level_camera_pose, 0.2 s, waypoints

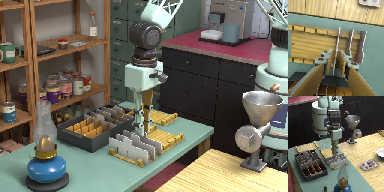R 12 656 1418, 0 100 1, -59 0 -81, 20. Camera 747, 1 35 94, 100 -3 0
R503664604500600501441500419020

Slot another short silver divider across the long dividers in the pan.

R503666604500600500441500419020
